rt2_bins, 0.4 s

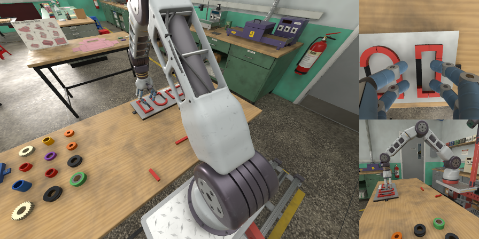R 893 -67 80, -2 1 -100, -1 100 1, 35, tips 18 -26 146, 18 26 147, -18 25 147, -18 -25 147. Base. Head -36 47. Camera 270 143 574, 55 -40 -74, -59 -81 0

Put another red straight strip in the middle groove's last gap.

0 128 128 131 128 128 128 184 128 128 128 128 128 128 128 128 128 128 128 128 128 128 128 128 128
